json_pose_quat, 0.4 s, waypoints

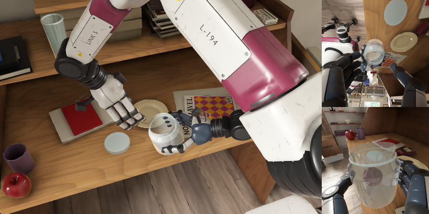R 500 289 759, 42 85 -33, 90 -41 10, 94, tips 0 -58 145, 23 54 146, 0 54 146, -23 54 147. L 507 400 901, -1 -49 -87, 100 -3 0, 69, tips 0 45 145, 23 -42 147, 0 -42 147, -23 -42 147. Camera -54 497 1477, 67 -22 -71, -32 -95 -1
{"right": {"position": [0.500, 0.289, 0.759], "rotation": [0.279, -0.670, -0.463, -0.508], "gripper": 0.094, "thumb": [0.000, -0.058, 0.145], "index": [0.023, 0.054, 0.146], "middle": [0.000, 0.054, 0.146], "ring": [-0.023, 0.054, 0.147]}, "left": {"position": [0.507, 0.400, 0.901], "rotation": [0.177, 0.695, 0.673, -0.181], "gripper": 0.069, "thumb": [0.000, 0.045, 0.145], "index": [0.023, -0.042, 0.147], "middle": [0.000, -0.042, 0.147], "ring": [-0.023, -0.042, 0.147]}}

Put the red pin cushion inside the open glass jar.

{"right": {"position": [0.500, 0.301, 0.734], "rotation": [0.354, -0.631, -0.397, -0.565], "gripper": 0.079, "thumb": [0.000, -0.015, 0.140], "index": [0.023, 0.034, 0.146], "middle": [0.000, 0.034, 0.146], "ring": [-0.023, 0.034, 0.147]}, "left": {"position": [0.507, 0.401, 0.901], "rotation": [0.173, 0.697, 0.673, -0.178], "index": [0.023, -0.043, 0.147], "middle": [0.000, -0.043, 0.147], "ring": [-0.023, -0.043, 0.147]}}
